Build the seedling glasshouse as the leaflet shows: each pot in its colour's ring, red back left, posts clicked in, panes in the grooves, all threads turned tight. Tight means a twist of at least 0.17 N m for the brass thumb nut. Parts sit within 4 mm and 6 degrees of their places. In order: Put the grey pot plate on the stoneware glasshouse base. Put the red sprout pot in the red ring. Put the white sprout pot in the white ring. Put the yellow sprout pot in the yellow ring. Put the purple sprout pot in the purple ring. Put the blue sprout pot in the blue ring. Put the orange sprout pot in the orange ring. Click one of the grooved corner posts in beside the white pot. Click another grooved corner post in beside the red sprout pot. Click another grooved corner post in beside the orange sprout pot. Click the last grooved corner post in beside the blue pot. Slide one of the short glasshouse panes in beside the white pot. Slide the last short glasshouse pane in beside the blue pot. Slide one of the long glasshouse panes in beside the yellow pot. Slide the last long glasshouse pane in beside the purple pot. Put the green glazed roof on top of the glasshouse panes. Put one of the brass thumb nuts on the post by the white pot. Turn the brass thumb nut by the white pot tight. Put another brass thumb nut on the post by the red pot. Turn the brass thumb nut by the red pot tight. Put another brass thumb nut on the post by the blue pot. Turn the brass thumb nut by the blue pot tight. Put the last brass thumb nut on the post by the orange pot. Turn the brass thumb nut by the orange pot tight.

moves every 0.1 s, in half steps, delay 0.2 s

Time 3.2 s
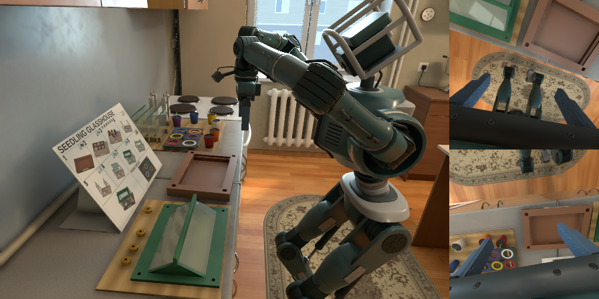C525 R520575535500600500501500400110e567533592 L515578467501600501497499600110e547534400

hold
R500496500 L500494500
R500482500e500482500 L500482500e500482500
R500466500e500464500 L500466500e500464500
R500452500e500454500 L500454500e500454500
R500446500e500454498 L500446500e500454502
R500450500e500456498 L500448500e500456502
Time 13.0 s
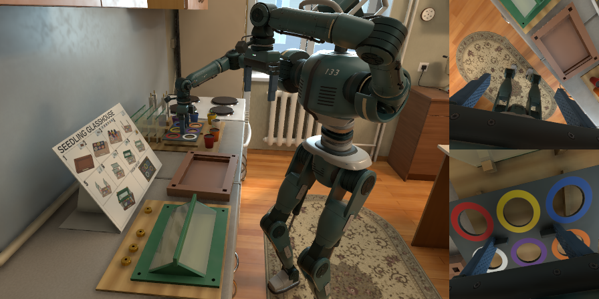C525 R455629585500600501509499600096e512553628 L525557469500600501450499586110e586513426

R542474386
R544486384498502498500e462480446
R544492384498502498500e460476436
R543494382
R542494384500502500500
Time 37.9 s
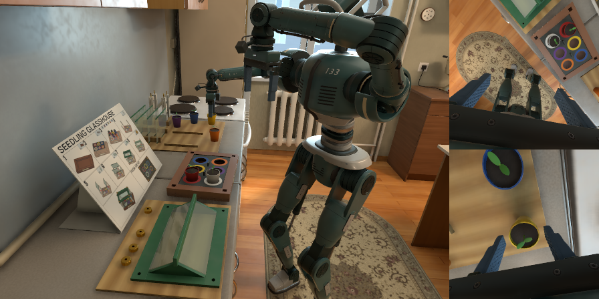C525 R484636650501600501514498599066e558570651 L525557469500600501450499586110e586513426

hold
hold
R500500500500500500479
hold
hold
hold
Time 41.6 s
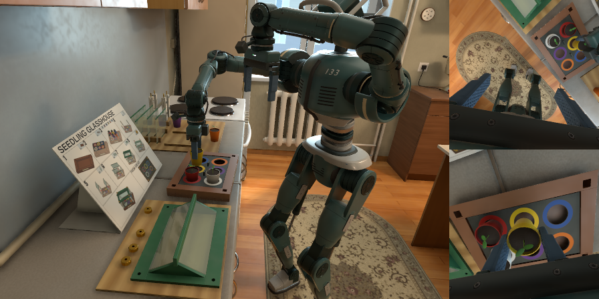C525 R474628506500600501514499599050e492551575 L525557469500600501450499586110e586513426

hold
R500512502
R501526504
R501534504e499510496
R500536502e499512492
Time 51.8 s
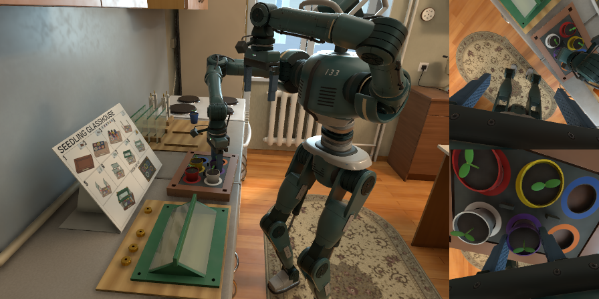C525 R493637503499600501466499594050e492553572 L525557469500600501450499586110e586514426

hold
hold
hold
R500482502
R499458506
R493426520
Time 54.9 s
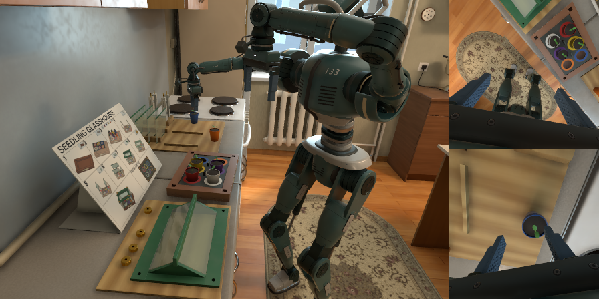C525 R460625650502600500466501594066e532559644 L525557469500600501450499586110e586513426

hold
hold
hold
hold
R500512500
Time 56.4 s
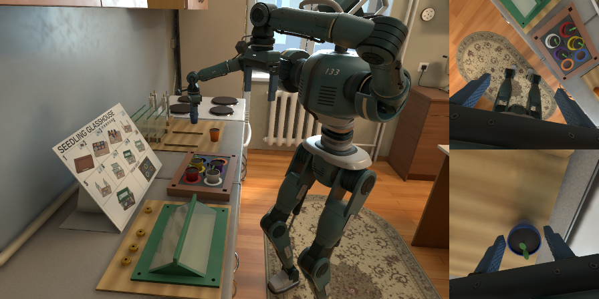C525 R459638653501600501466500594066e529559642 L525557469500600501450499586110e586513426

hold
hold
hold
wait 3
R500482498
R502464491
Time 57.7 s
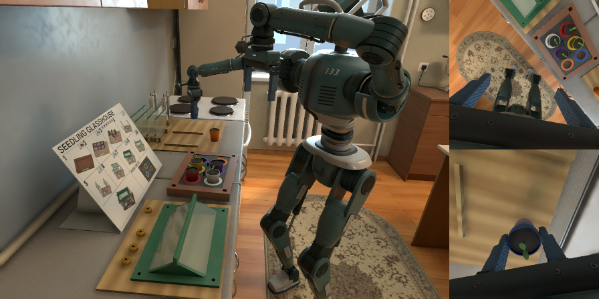C525 R460625643501600501466499594050e535559645 L525557469500600501450499586110e586513426

R519482370
R520490368
R520492368
R519492370
R519492372
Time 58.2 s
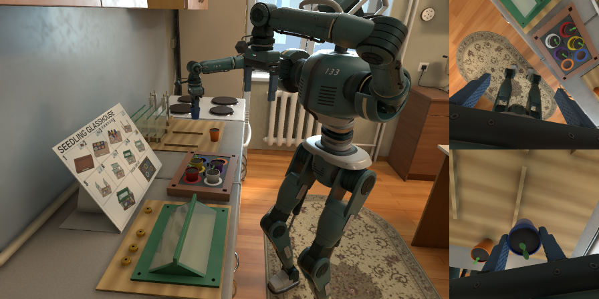C525 R465618610501600501466499594050e530557643 L525557469500600501450499586110e586513426

R519492370e444478460 Le498500500
R519492370e438472450
R517488373e436468441
R521492370e435476433
R521494370e434476421
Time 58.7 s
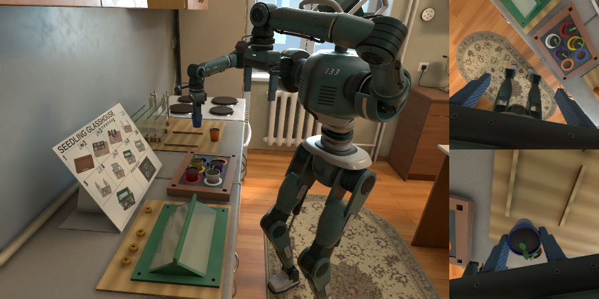C525 R470616575500600501466499594050e515551631 L525557469500600501450499586110e586513426

R519498372e439474414
R517504373e444480407
R517516375
R518540389
R514556412
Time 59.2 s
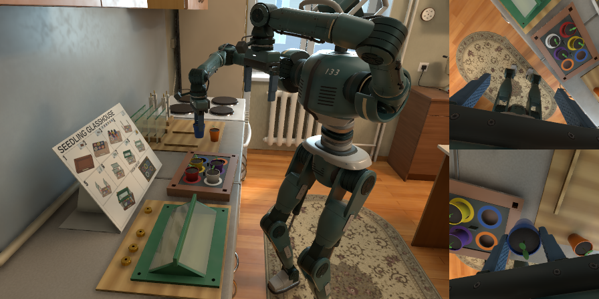C525 R475616541500600501466499594050e499546606 L525558469500600501450499586110e586513426

R509556448
R502544479
R497524496
hold
hold
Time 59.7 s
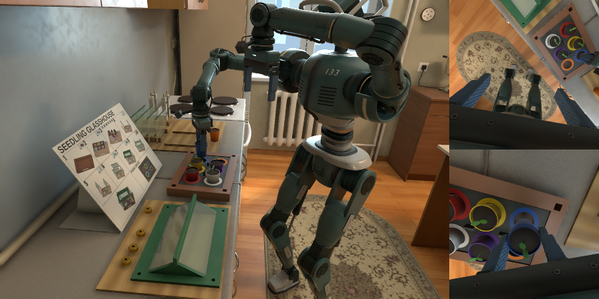C525 R477628525500600501466499594050e494551593 L525557469500600501450499586110e586513426

hold
R498510502
R498522502
R498532502
R498534500
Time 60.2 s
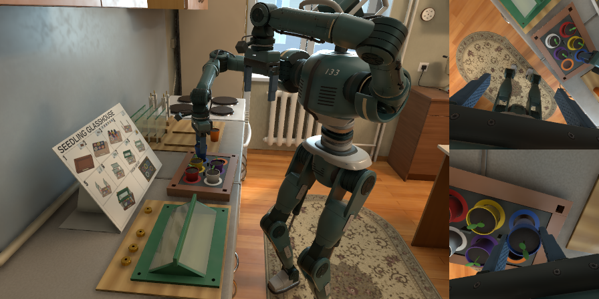C525 R477631525500600501466499594050e494552593 L525557469500600501450499586110e586513426

R500526500
R500516500
hold
R500502500500500500513
hold
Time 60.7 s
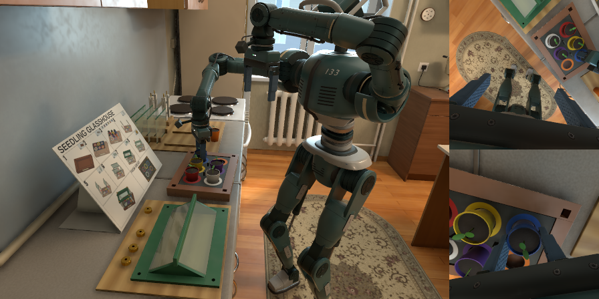C525 R477637525500600501466499594050e493554592 L525557469500600501450499586110e586513426

hold
hold
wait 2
R500482502
R501460506
R505430526e510466533
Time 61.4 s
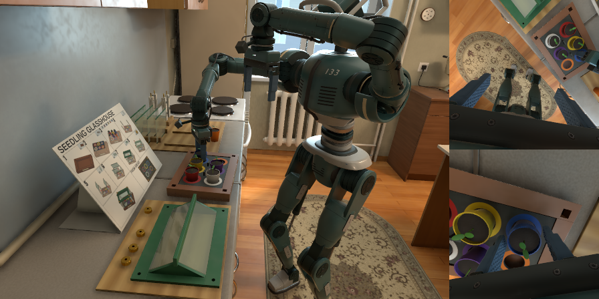C525 R477637525500600501466499594063e493554593 L525557469500600501450499586110e586513426

R509414551e521458561
R516428587
R522456616502500500503
R522486630
R522506632
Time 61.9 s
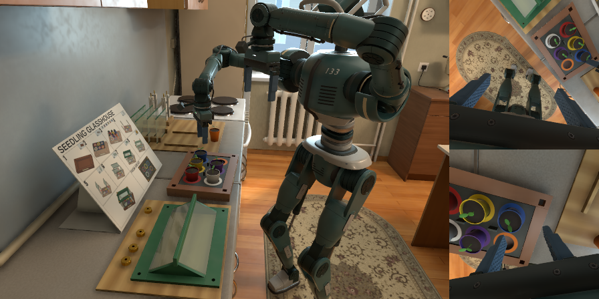C525 R479619539500600501466499594064e501547612 L525558469500600501450499586110e586513426

R524520632
R524524630
R524526628
R522524616
R516518588
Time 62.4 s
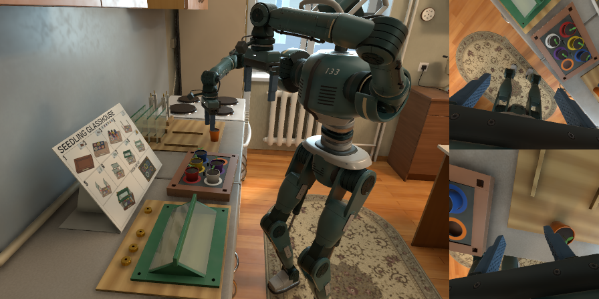C525 R486622574500600501466499594066e525556640 L525557469500600501450499586110e586513426

R510512555
R505506526e524514510
hold
hold
hold
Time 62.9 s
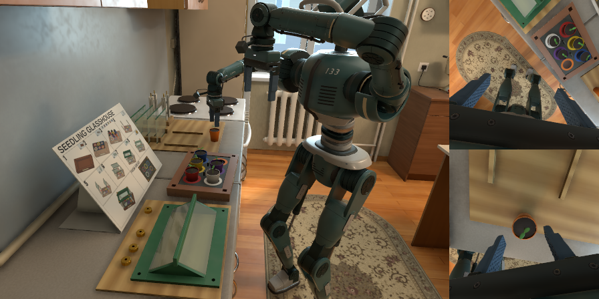C525 R489625590501600501466499594066e537561646 L525558469500600501450499586110e586513426

R500512500
R500528500
R500544500
R500550500
R500542500
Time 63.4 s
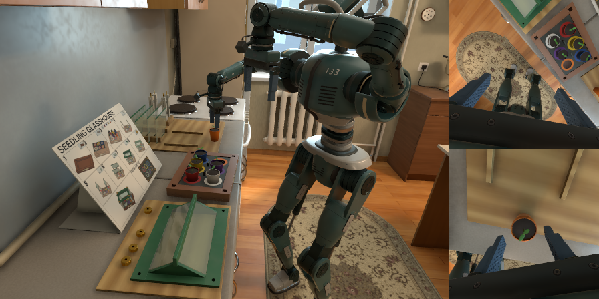C525 R489629590501600501466499594066e536560646 L525557469500600501450499586110e586513426

R502530500
R502516500
hold
hold
R500498500498500500479
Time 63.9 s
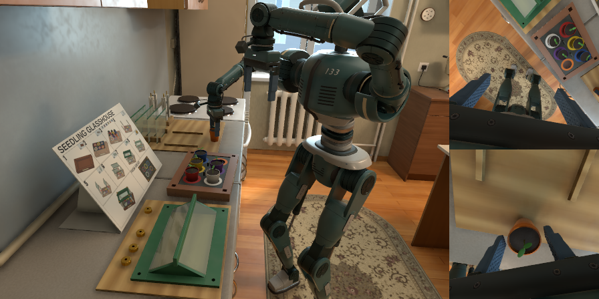C525 R490638591501600501466499594066e534560645 L525557469500600501450499586110e586513426

hold
hold
hold
hold
hold
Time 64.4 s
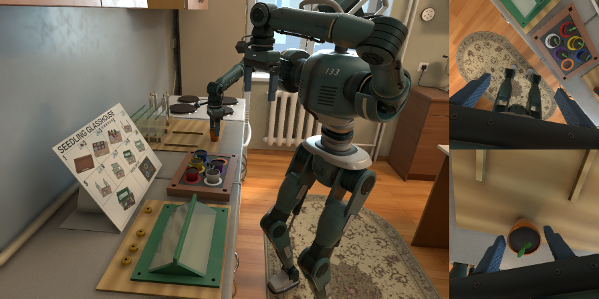C525 R490637591500600501466500594066e535560645 L525557469500600501450499586110e586513426

hold
hold
hold
hold
R500486500
R499466496
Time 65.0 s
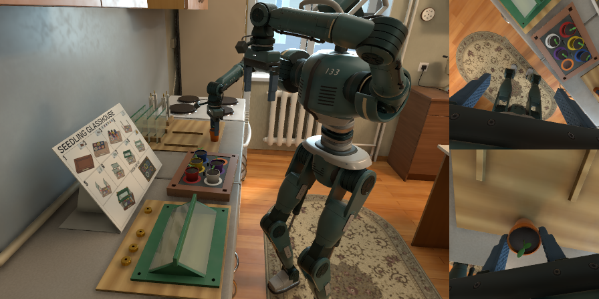C525 R490637591500600501466500594050e535560645 L525557469500600501450499586110e586513426

R501436484
R504416467
R507422438502500500500
R510440409
R512470390
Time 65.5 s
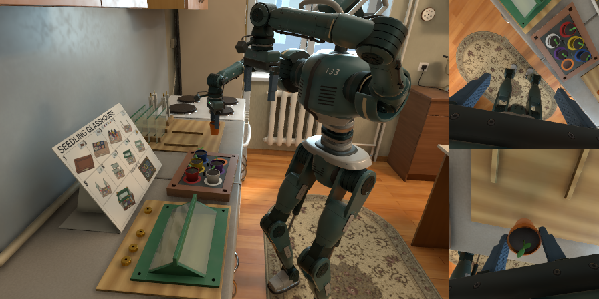C525 R490623585500600500466500594050e532559644 L525557469500600501450499586110e586513426

R513496382e407462426
R512516380
R510524378
R512532380498500500500
R512532380
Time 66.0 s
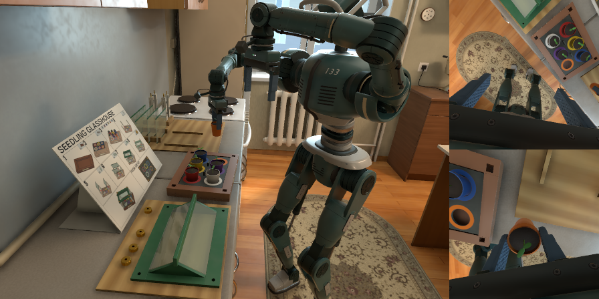C525 R493620555500600502466498594050e508550623 L525557469500600501450499586110e586513426

R511530384e442494387
R511528394e457496390
R508520423e474502424
R504512455
R500506478
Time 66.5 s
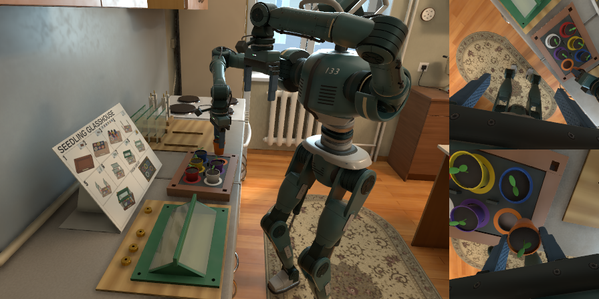C525 R496628526499600502466498594050e494549595 L525558469500600501450499586110e586513426

hold
hold
hold
R498510500
R498522500
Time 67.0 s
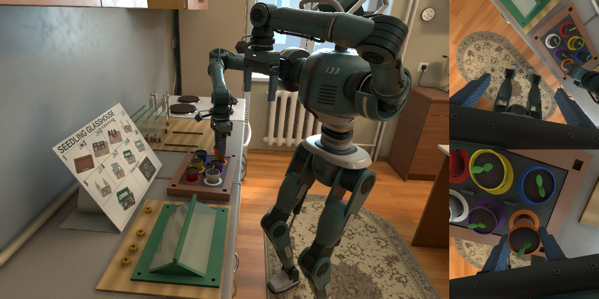C525 R496629522499600501466499594050e493550592 L525558469500600501450499586110e586513425

R498530500
R500530500
R502526500
R500516500
R500508502
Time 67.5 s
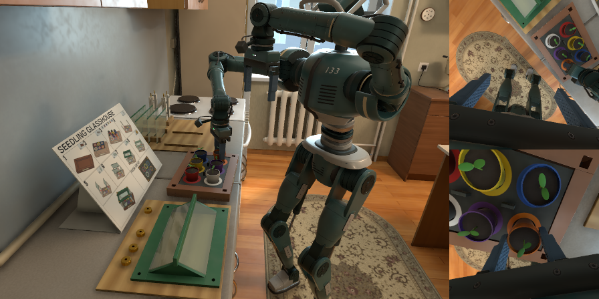C525 R496635522499600501466499594050e493553591 L525557469500600501450499586110e586513425

R500502502500500500513
R500500500
hold
hold
hold
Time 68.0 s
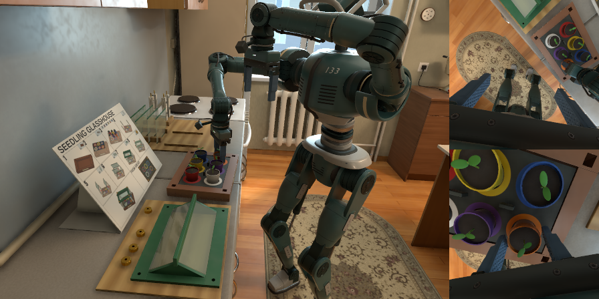C525 R496636522499600501466499594063e493554591 L525557469500600501450499586110e586513425

hold
R500488500
R500472500
R500448500
R500434500
R500442500
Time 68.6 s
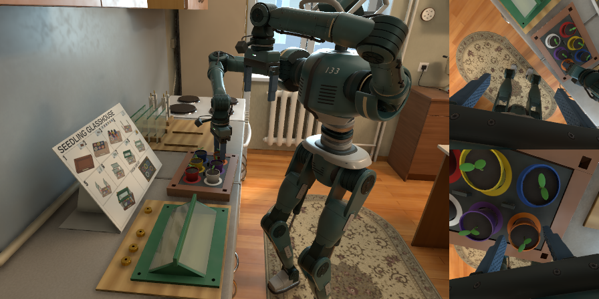C525 R496631522499600501466499594063e493551592 L525557469500600501450499586110e586513425

R500462500e504476501
R500482500
hold
hold
hold
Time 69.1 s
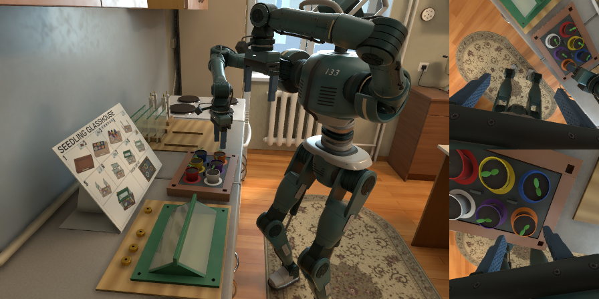C525 R496621521499600501466499594063e494546593 L525557469500600501450499586110e586513426

hold
B497497507
B492491520
R500500502 B486483536
B482477549
B478472559
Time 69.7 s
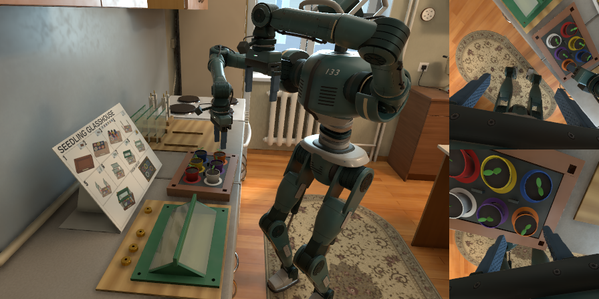C525 R497622520499600501462499593063e492546591 L528558468500600501446499584110e593513429

B475468567
B473465572
B473464573
B473464573
B475468568
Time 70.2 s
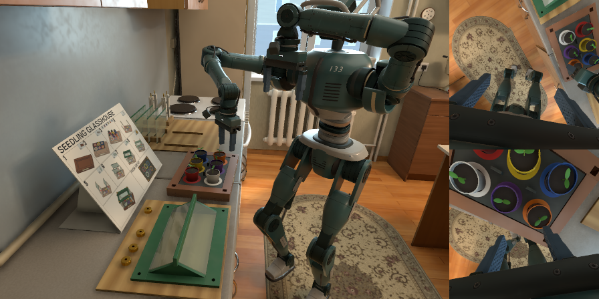C525 R505622515499600501442499581063e482546582 L547557472500600501428499569110e620513450

B478472560
B482476551
B486482538
B491488524
B496495510
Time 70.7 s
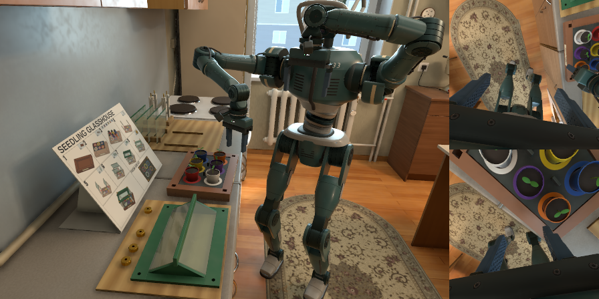C525 R513621512499600501425499566063e476546573 L564557480500600501414499551110e639513472

hold
hold
hold
hold
R490496514500502500500
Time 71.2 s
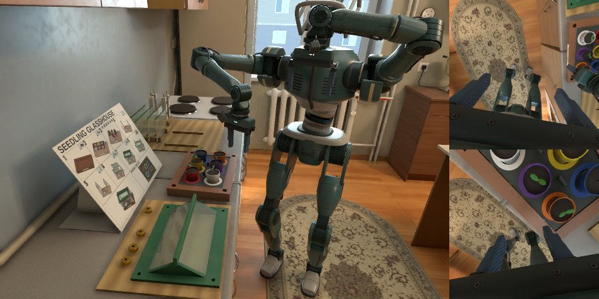C525 R513622511499600501423499564063e476546572 L566558481500600501413499549110e640513474

R477492531498506500500
R458486557496512503500
R442480580497518505500
R432476596497520505500
R427474601497522505500
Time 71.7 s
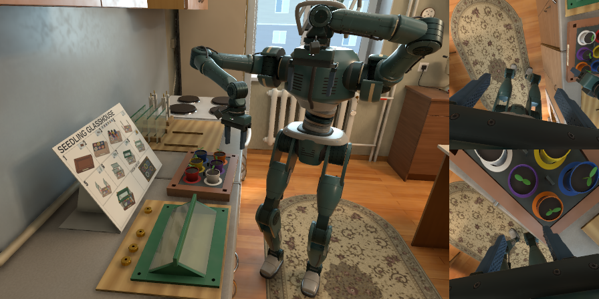C525 R507619520498600499427499569063e473547588 L566558481500600501413499549110e640513474

R426472603497522505500
R426472603497522505500
R424474604499522504500
R425474601499522504500
R425474601499522506500e560550603
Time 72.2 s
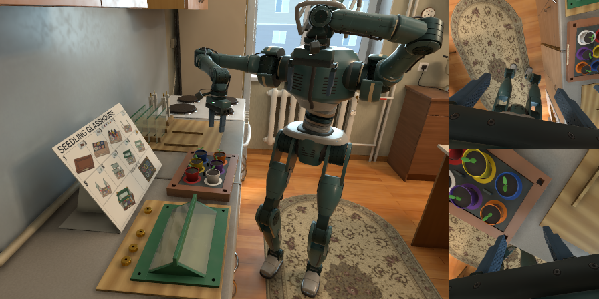C525 R488612547494600496443500582063e478555626 L566557481500600501413499549110e640513475

R424472604499522506500e563552588
R424472604499522506500e562550572
R424472606499522506500e559542556
R424474606499522506500e556520551
R422474606499522504500e549490546
